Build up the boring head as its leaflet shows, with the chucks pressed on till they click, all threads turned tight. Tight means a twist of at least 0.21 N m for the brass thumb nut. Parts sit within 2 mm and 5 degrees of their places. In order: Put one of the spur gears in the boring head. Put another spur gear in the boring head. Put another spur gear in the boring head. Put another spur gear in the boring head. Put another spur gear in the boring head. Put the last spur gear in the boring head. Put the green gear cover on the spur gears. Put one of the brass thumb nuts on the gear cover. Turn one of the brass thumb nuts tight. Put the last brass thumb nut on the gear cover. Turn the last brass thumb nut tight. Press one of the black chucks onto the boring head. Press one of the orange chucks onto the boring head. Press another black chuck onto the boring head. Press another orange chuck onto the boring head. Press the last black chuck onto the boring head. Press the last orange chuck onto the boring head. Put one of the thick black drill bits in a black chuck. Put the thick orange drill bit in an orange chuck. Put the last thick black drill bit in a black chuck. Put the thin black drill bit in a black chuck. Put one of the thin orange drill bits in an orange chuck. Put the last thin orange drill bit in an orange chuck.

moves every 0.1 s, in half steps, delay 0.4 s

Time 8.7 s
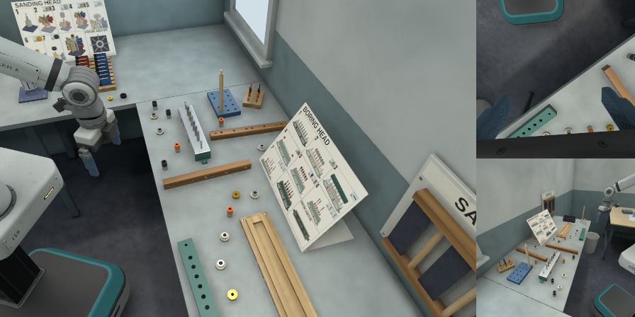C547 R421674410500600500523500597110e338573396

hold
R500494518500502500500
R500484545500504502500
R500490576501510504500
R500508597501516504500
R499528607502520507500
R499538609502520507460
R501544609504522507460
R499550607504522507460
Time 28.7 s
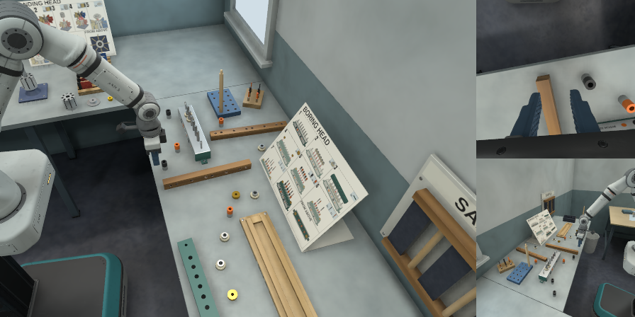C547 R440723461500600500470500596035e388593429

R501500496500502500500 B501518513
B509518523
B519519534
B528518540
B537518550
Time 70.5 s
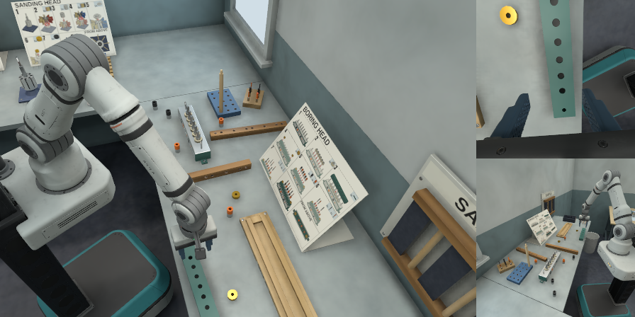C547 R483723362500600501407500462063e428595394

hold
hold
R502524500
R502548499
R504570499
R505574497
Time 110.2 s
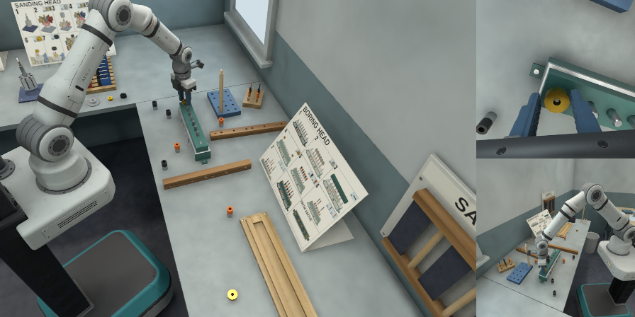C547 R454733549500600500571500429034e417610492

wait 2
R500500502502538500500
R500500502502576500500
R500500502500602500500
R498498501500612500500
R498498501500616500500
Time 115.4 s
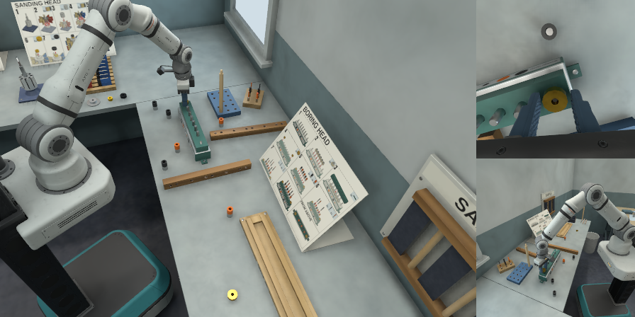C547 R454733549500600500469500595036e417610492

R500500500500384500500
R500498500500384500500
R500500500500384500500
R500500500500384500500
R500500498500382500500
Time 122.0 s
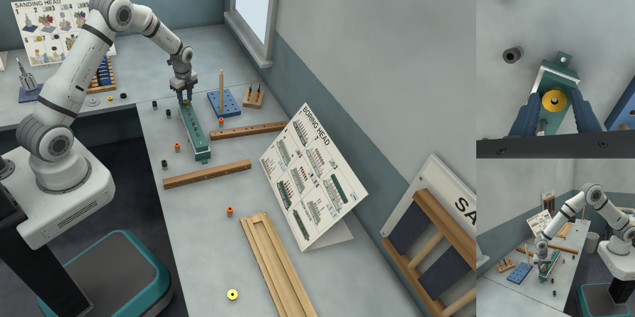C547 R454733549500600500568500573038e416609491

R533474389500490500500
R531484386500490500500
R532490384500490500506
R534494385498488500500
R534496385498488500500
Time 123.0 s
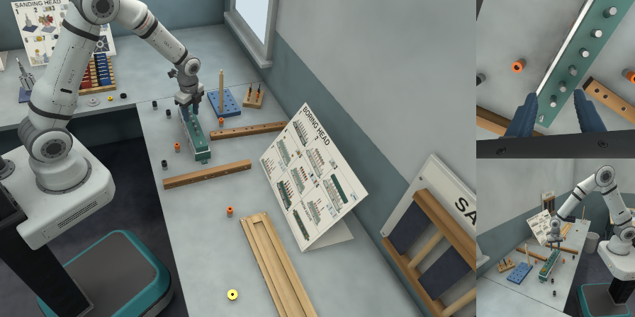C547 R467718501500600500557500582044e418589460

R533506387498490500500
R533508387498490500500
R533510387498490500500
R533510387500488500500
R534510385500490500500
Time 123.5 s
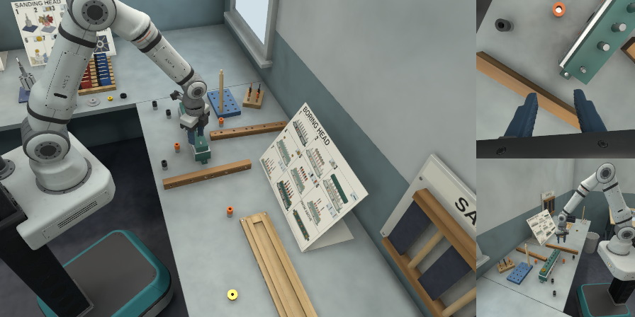C547 R476719469500600501548500588044e422587446

R536512385498490500500
R535514387498490500500
R535514387498488500500
R533514387498488500500
R535514387498490500500
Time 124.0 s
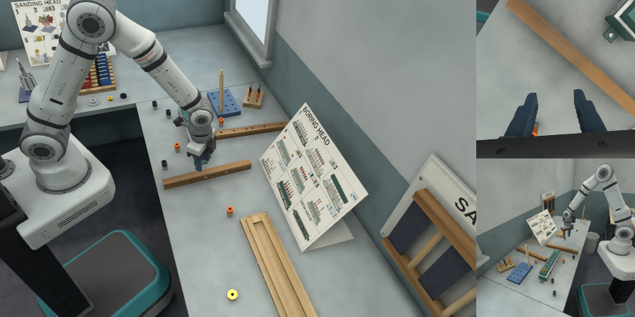C547 R483721442500600501540499592044e428588433

R535516387498490500500
R536518385500490500500
R533518387500488500500
R533520387498488500500
R535520387498490500500
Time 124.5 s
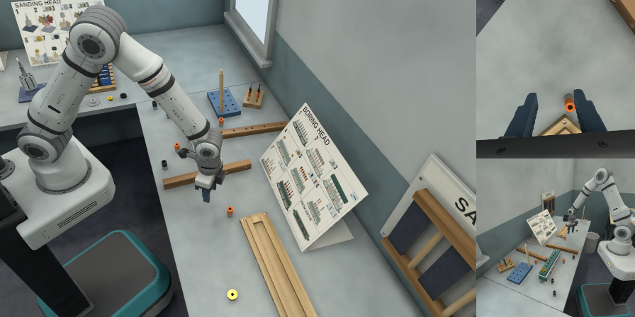C547 R491725413500600500531500595044e434593418

R535522387498490500500
R535524389500490500500
R533526389498490500500
R532530390498490500500
R531536396498490500500
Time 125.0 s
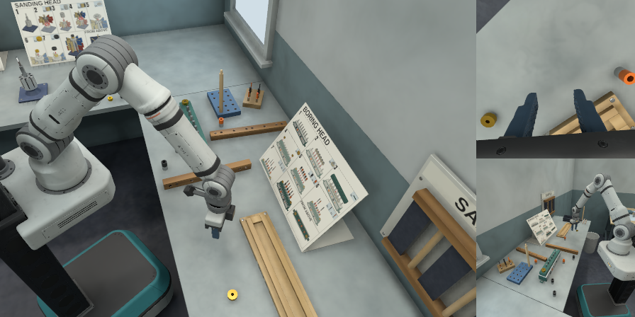C547 R499730384500600500522500598044e441603402

R528540410500492498500
R519540437
R511534462498498500500
R506522485
hold
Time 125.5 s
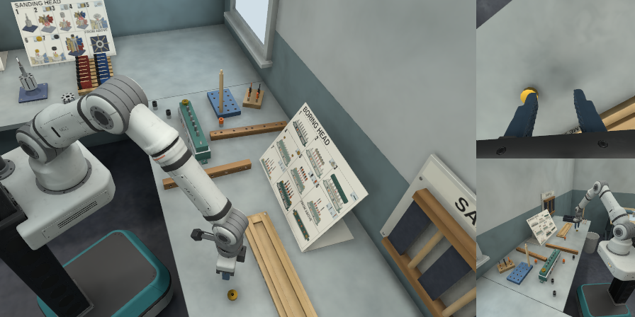C547 R506738356499600500513500599044e447617387

hold
hold
hold
R502504499500490500500
R502508499500478500500
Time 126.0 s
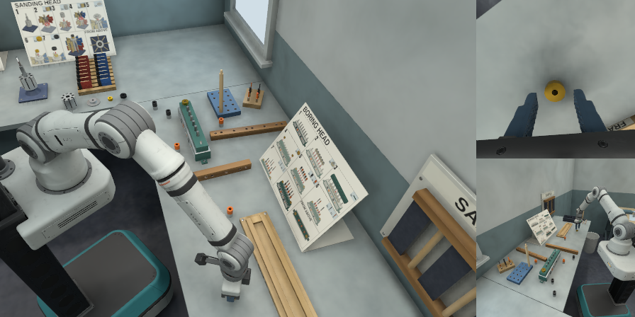C547 R508744349500600500511500599044e448622384

R502512499500472500500
R502516499500470500500
R502522499500474498500
R502528499500480500500
R500528498500488500500
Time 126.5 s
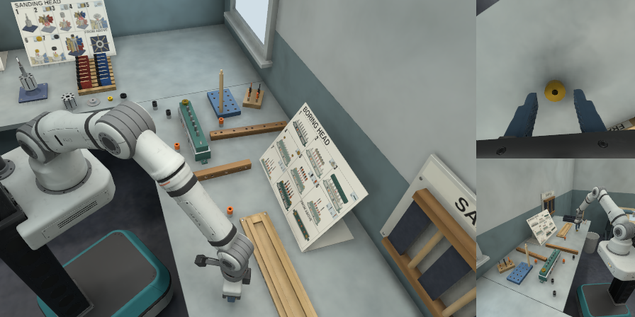C547 R509745349500600500502500600044e449623383

R500526500
R500514500
hold
hold
R500500500500500500460
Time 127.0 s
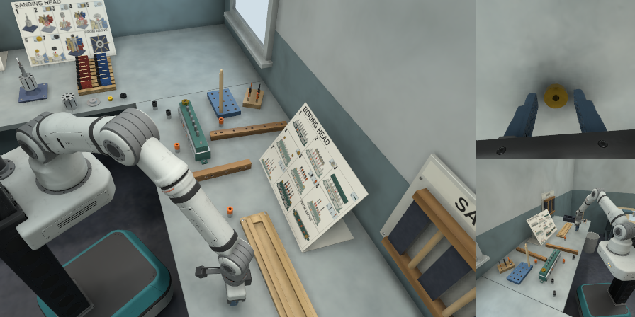C547 R509751349500600500484500599044e451628382

R500500500500500500460
R500500500500500500460
R500500500500500500460
R500500500500500500467
hold
hold
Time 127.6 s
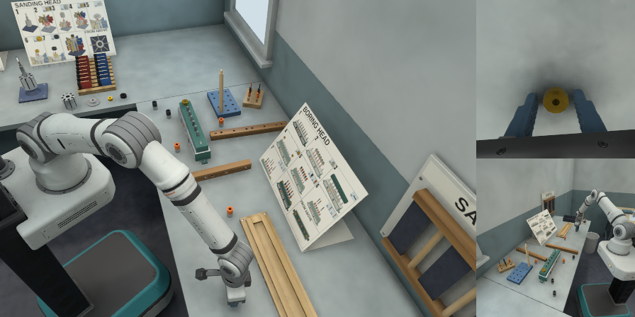C547 R509752349500600500484500599037e451628382

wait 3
R499476504
R497450512
R491430539500490500500
R481432570502478500500
R475440595500470500500
R471452606500468500500
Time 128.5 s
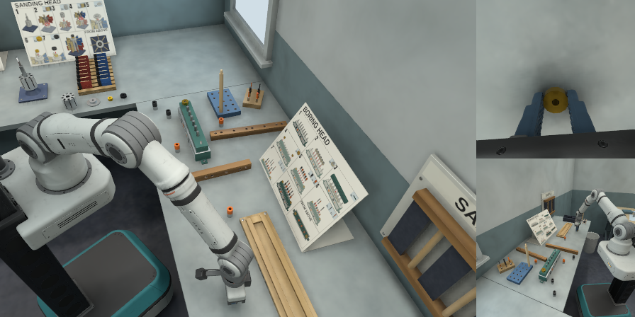C547 R509748350500600500484500599028e450625383

R470462610500468502500
R472466610501468502500
R471470612502466500500
R471472614502466500500
R469476614502468500500
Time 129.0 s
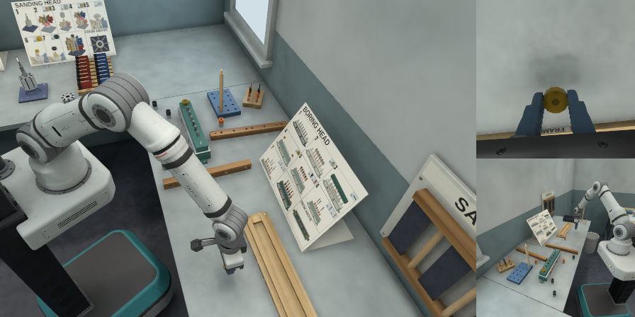C547 R504734372501600499461501592028e444608397

R471478612500468500500
R471480612500468500500
R471480614502468500500
R471480614502466500500
R469482614502466500500
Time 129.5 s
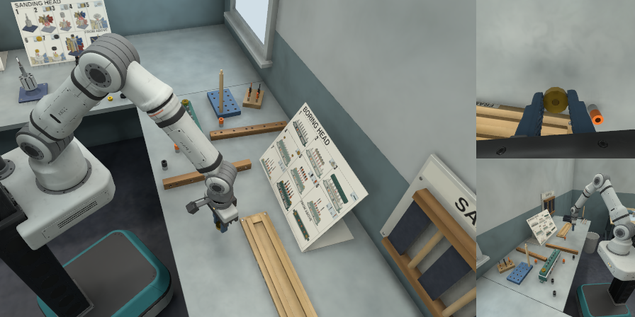C547 R497728399500600500439500579028e438597414

R469484614500468500500
R471486614500468500500
R471486614501468502500
R471486614501466502500
R471488614502466500500
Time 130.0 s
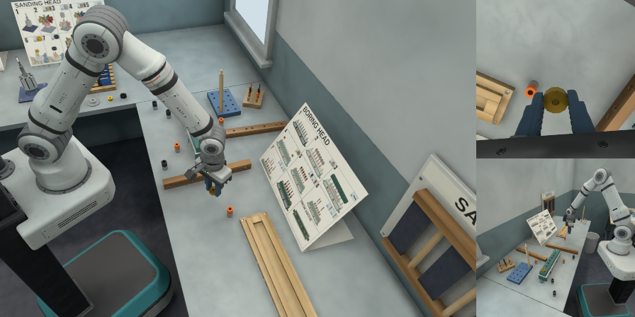C547 R490723428501600500418501558028e431591429

R471492614502468500500
R471494614502468500500
R473498615500468500500
R472500610500468500500
R474506601502472500500
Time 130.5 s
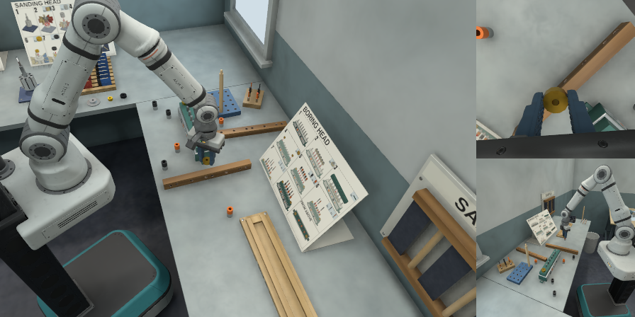C547 R483720457500600500405500532028e426589443

R482510576502482500500
R490514551
R494510525
hold
R500498500
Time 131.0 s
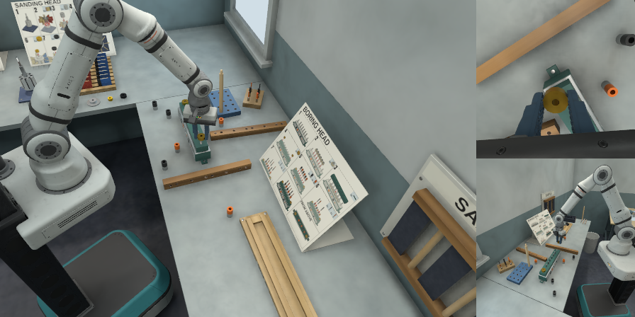C547 R476720485500600500400500506028e423591456

hold
hold
hold
R500518500
R502536500
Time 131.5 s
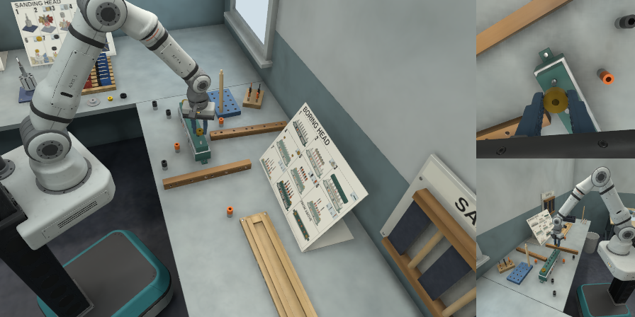C547 R475722490500600500400500505028e424592458

R502546499
R504538499
R500528498
R500518500
R498516500
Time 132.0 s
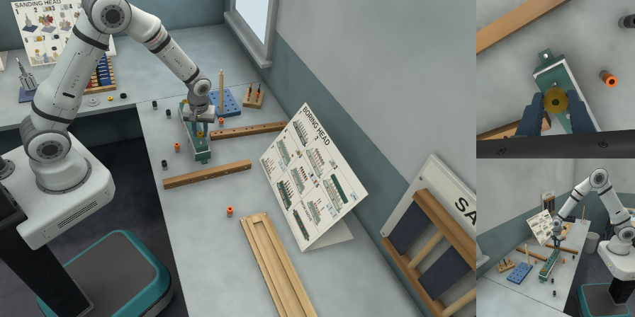C547 R476728490500600500400500505028e427595460

R500514500
R500508500
hold
hold
R500506500500534500500
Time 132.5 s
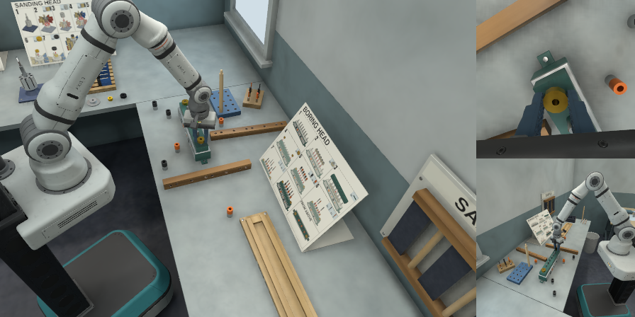C547 R476733489500600500400500505027e430598461

R500506500500570500500
R500506500500594500500
R500506500500602500500
R500506502500608500500
R500506502500610500500
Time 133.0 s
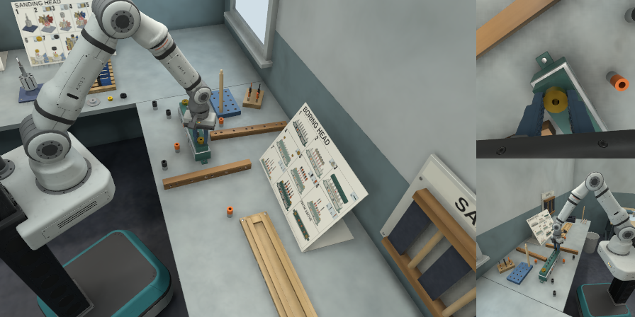C547 R476733489500600500404500527027e430598461

R500504502500610500500
R500504502500610500500
R500504502500610500500
R500504502500608500500
R500504502500608500500
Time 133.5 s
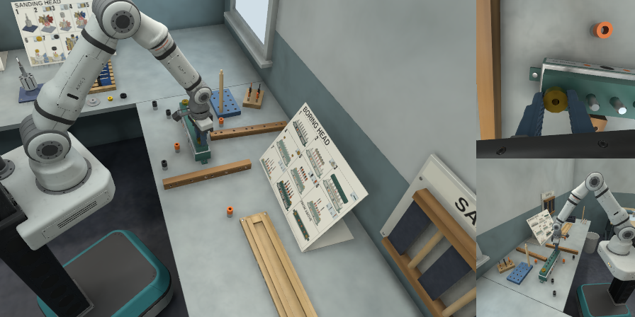C547 R476733489500600500463500593027e430598461

R500504502500610500500
R499504504500610500500
R499504504500610500500
R499504504500608500500
R499504504500608500500
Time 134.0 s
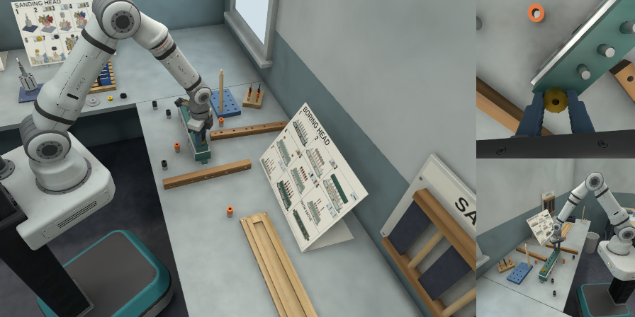C547 R476733489500600500554500584027e431598461

R499504504500610500500
R499504504500610500500
R499504504500608500500
R501504504500602500500
R501504504500588500500
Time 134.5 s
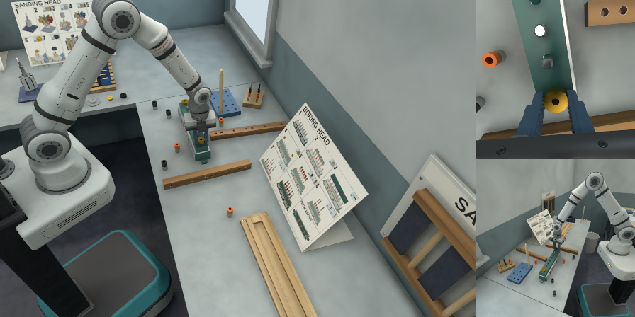C547 R476733489500600500600500496027e430598461

R501504504500570500510
R501504504500540500509
R501504504500516500500
hold
R500500500500494502500
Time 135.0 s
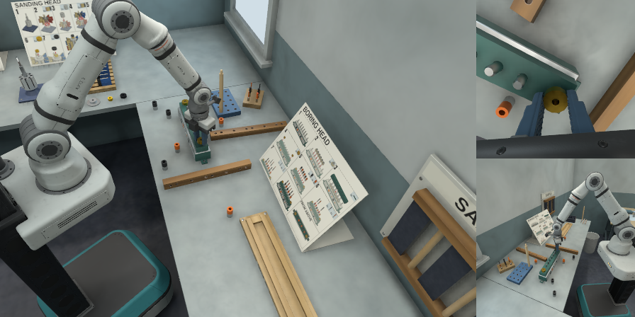C547 R476733489500600500573500432027e430598461

R499498498500464500500
R500500500500428500500
R500500500500400500500
R500500500500388500500
R500500500500384500500
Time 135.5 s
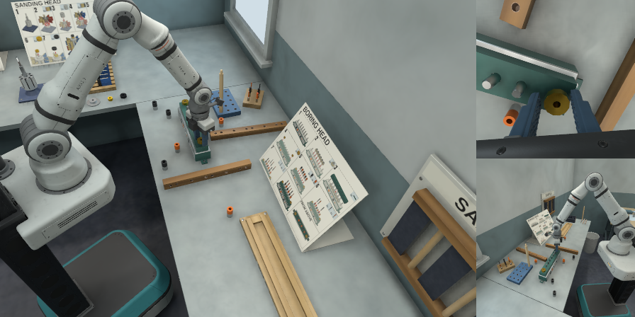C547 R476734490500600500575500433036e431598462

R500500500500384500500
R500500500500384500500
R500500498500384502500
R500498498500384502500
R500500500502384500500
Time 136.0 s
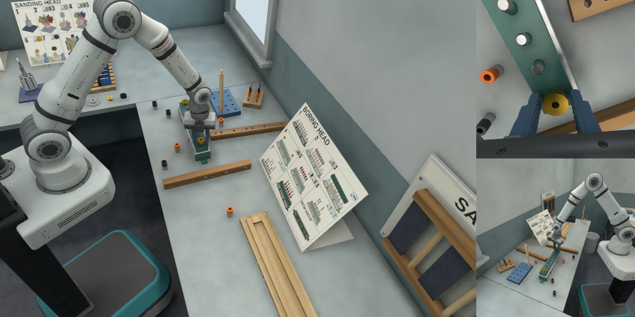C547 R476734490500600500595500532036e431598462

R500500500502384500500
R500500500500384500500
R500500500500384500500
R500500500500384500500
R498500500500384500500
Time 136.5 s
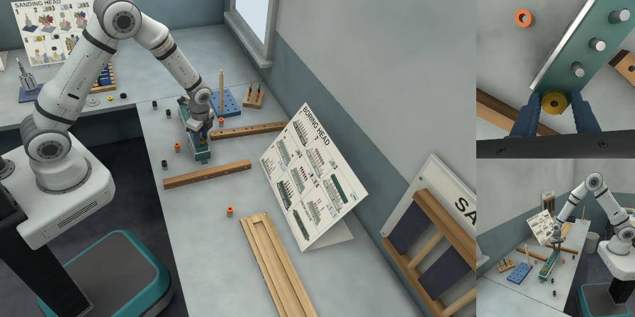C547 R476734490500600500532500595036e431598462

R500498500500384500500
R500498500500384500500
R500500500500384500500
R498500500500382500500
R500500500500382500500
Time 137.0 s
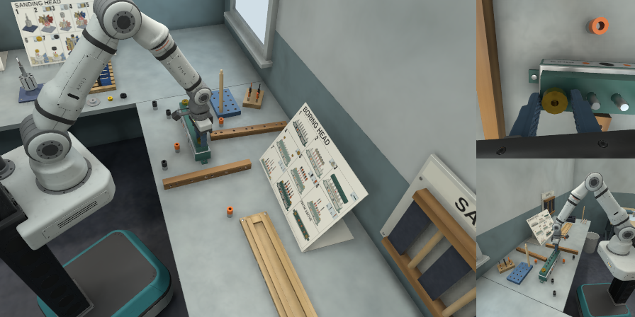C547 R476734490500600500436500577036e431598462

R500500500500384500500
R500500500500384500500
R500500500500384500500
R500498500500384500500
R500500500500384500500
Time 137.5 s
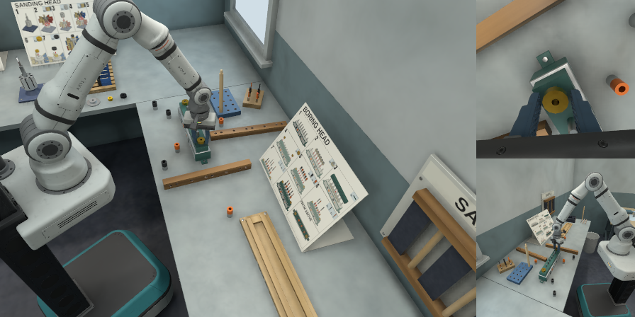C547 R476734490500600500401500485036e431598462

R500500500500384500500
R500500500500384500500
R500498500500388500500
R500498500500404500500
R500500498500426500500
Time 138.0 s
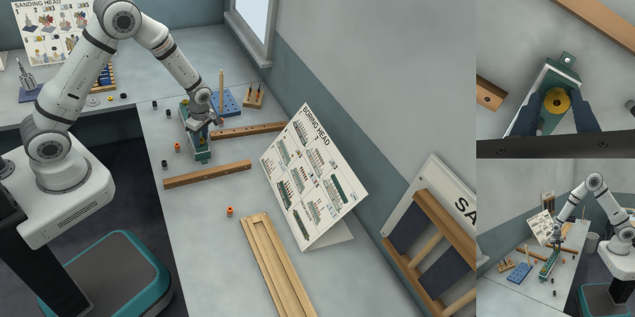C547 R476734490500600500461500408036e431598462

R500500498500458500500
hold
hold
R498500500500500500464
hold
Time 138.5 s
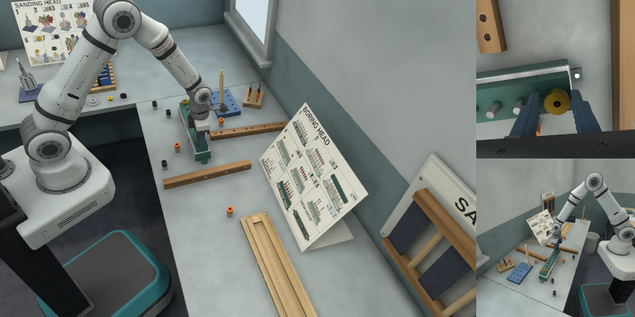C547 R476734490500600500533500406036e431598462

hold
hold
hold
hold
hold
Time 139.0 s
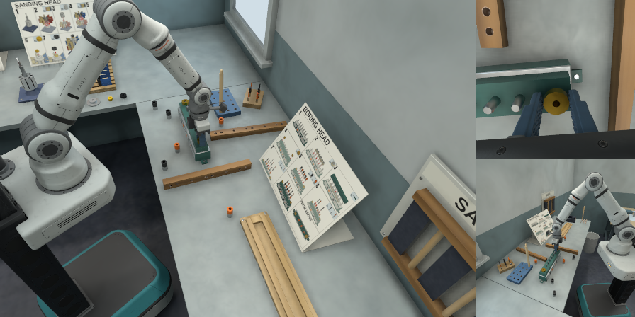C547 R476734489500600500534500406029e431598462

hold
R500500502502538500500
R500500502502576500500
R500500502500602500500
R500500502500612500500
R500500502500616500500
R500500502500618500500
R500500502500618500500
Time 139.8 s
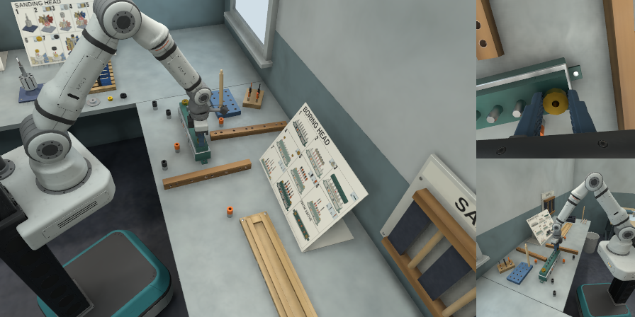C547 R476734489500600500492500400029e431598462

R500500502500618500500
R500498502500616500500
R500498502500618500500
R500498502500618500500
R501498502500618500500
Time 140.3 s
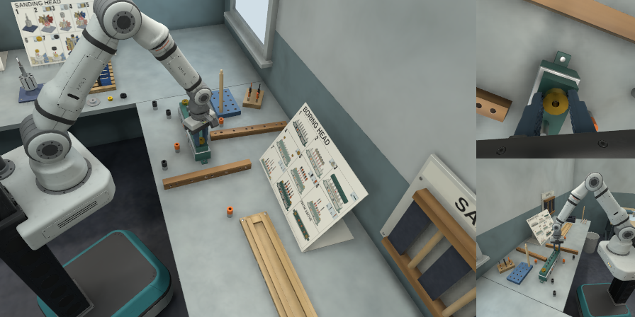C547 R476734489500600500411500455029e431598462

R501498502498616500500
R501498502498618500500
R501498502500618500500
R501498502500618498500
R501498502500616498500
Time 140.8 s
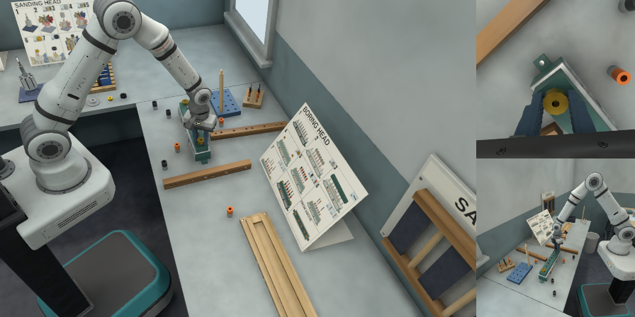C547 R476734489500600500415500552029e431598462

R501498502500618498500
R501498502498618500500
R501498502498618500500
R501498502498616500500
R501498502499618498500
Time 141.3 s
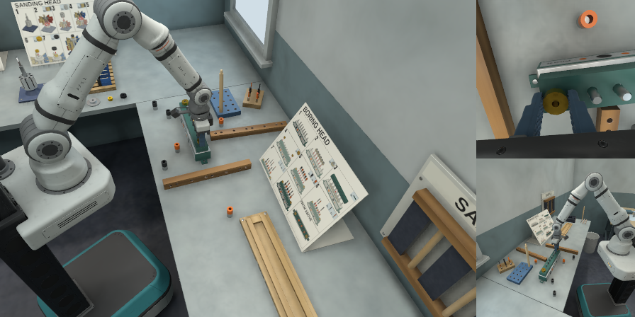C547 R476734489500600500490500599029e431598462

R501498502498618500500
R501498502500618500500
R500498502500616500500
R500498502500616500500
R500498502500616500500
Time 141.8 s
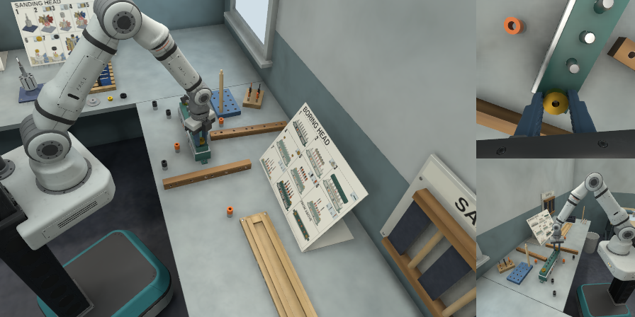C547 R476734489500600500580500560029e431598462

R500498502500614500500
R500498502500598500500
R500498502500576500510
R500498502500544500507
hold
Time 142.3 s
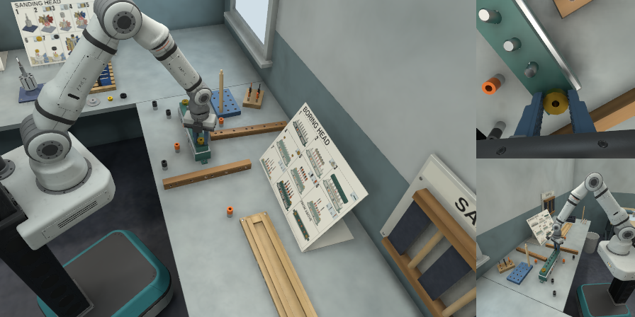C547 R476734489500600500593500464029e431598462

hold
R500498500500494500500
R500498500500462500500
R500500500500428500500
R500500500500402500500
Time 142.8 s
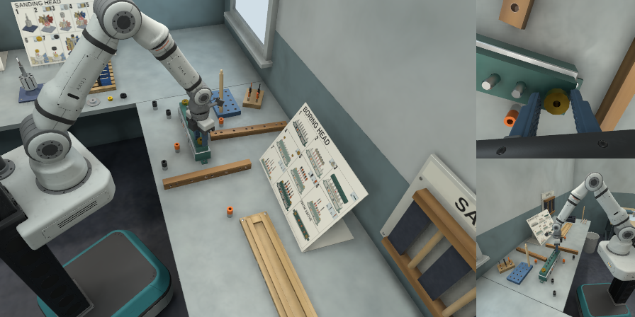C547 R476734490500600500568500427036e431598462

R500500500500390500500
R500500500500384500500
R500500500500382500500
R500500500500384500500
R500498500500384500500
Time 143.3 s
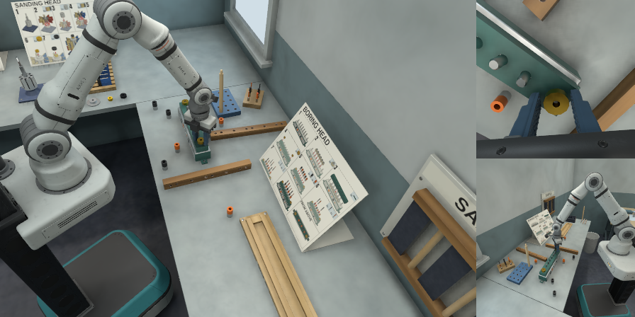C547 R476734490500600500596500471036e431598462

R500498498502384500500
R500500498501384502500
R500500500500384500500
R500500500500384500500
R498500500500384500500
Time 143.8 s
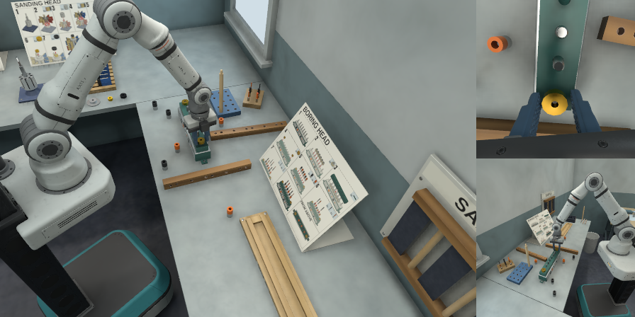C547 R476734490500600500574500567036e431598462

R500500500500384500500
R500500500500382500500
R500500500500382500500
R500500500500384500500
R500500500500384500500
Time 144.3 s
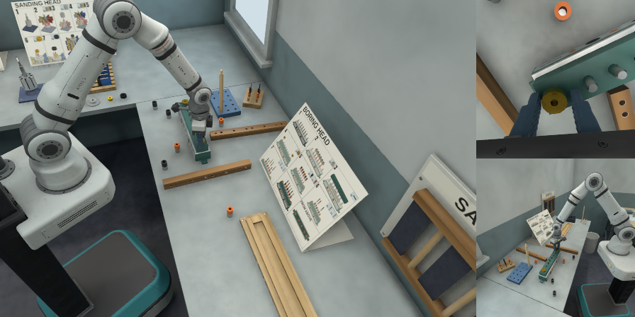C547 R476734490500600500482500598036e431598462

R500498500500384500500
R500498500500384500500
R500498500500384500500
R500500500500384500500
R500500500500384500500
